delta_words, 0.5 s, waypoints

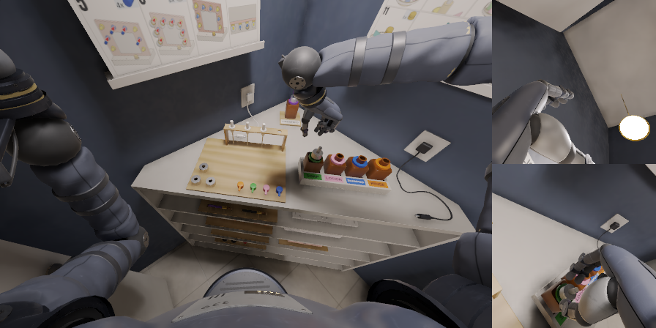R 201 337 394, -1 100 1, 96 1 28, 29, tips 15 24 124, 23 68 126, 6 70 125, -10 40 66, -21 39 59. L -232 -43 208, 62 -70 35, 67 71 24, 96, tips 15 12 123, 21 -106 124, 4 -106 125, -13 -107 122, -28 -104 102. Camera 1393, 0 78 62, 100 0 0

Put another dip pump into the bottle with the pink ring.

R left 78 down 5 away 58 ccw 22 close 5t500503500i500497500m500498500r500500499l500501500 L away 1 tipaway 0
